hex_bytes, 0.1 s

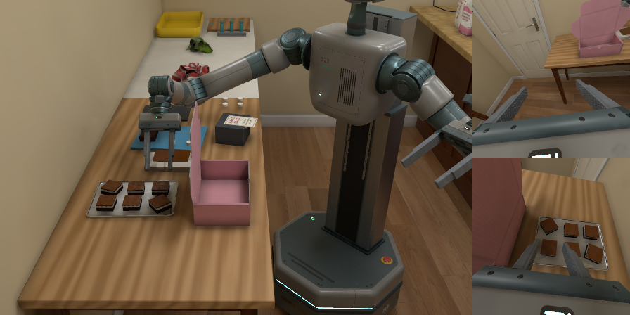R -247 802 1311, -1 77 -64, -100 0 2, 60. L 467 660 1048, -80 50 -32, -28 15 95, 128. Base. Camera 1708, 0 51 86, 100 1 0

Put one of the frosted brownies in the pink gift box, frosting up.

7AB7F7892800800800873800800800800800800000800800800
